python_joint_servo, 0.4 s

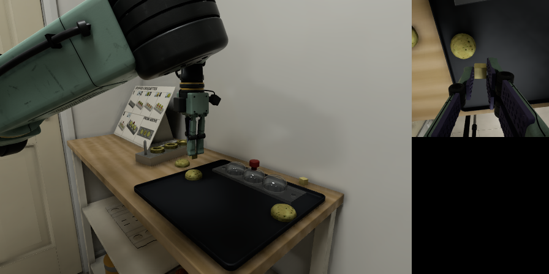R joints 62 109 -79 117 -68 91 63, 640 -1 110, 0 0 -100, -11 -99 0, 17. Torso joints 618. Base. Camera 298 -487 281, 60 76 -23, 78 -62 0
arm.servo_j([1.083, 1.904, -1.387, 2.040, -1.192, 1.582, 1.102])
arm.gripper.move(0.017)
torso.move(0.618)
base.move(0.000, 0.000, 0.000)

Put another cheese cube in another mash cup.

arm.servo_j([0.779, 1.925, -1.426, 1.882, -1.189, 1.595, 1.103])
arm.gripper.move(0.015)
torso.move(0.617)
